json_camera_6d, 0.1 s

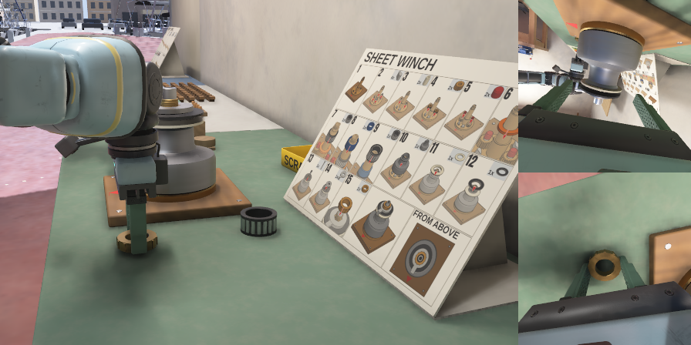R -173 90 755, -2 96 27, -31 -27 91, 52. L -202 -109 1009, 47 43 -77, 88 -12 47, 110. Base. Camera 1110, 1 -96 -27
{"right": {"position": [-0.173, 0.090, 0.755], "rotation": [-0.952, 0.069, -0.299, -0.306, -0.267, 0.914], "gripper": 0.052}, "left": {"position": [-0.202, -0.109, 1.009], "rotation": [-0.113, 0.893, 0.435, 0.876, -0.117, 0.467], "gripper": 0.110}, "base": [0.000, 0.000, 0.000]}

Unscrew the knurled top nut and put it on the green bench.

{"right": {"position": [-0.173, 0.090, 0.755], "rotation": [-0.952, 0.069, -0.299, -0.307, -0.266, 0.914], "gripper": 0.092}, "left": {"position": [-0.202, -0.109, 1.009], "rotation": [-0.113, 0.894, 0.435, 0.876, -0.117, 0.467], "gripper": 0.110}, "base": [0.000, 0.000, 0.000]}
